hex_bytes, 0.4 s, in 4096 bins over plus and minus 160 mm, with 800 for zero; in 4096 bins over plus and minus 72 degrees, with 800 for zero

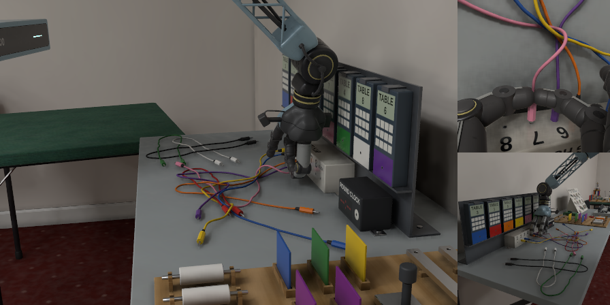R 140 385 1208, -12 96 26, -15 -28 95, 0, tips 0 -11 159, 30 95 177, 0 9 161, -30 94 176. Base. Camera 411, -1 27 96, 100 3 0

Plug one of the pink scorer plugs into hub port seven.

7608097D68018007B3FFB8008008008008008008008008008008008007FB8007FF
